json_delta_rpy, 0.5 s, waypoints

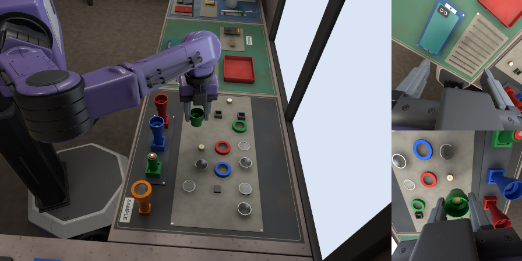R 443 -359 147, 1 0 -100, -97 25 -1, 41. L 581 82 230, 0 0 -100, 0 -100 0, 94. Base. Camera 224 -873 722, 26 60 -75, 94 -35 4

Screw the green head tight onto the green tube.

{"right": {"position": {"x": -124.8, "y": -42.0, "z": -0.8}, "rotation": {"roll": -0.1, "pitch": 0.4, "yaw": 50.9}, "grip": 0.37}, "left": {"position": {"x": 0.0, "y": -0.2, "z": 0.1}, "rotation": {"roll": 0.0, "pitch": -0.1, "yaw": 0.0}}}
